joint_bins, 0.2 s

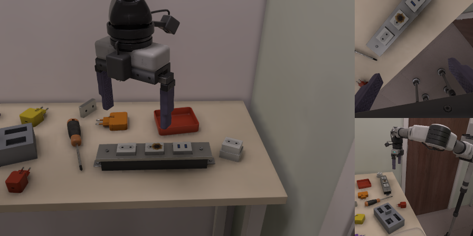R joints -47 108 90 109 74 84 -50, 705 -71 185, 1 0 -100, -20 -98 0, 110. Torso joints 552. Base. Camera 261 -280 474, 81 24 -53, 30 -95 2

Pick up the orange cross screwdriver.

124 130 133 114 125 127 87 255 127 128 128 128
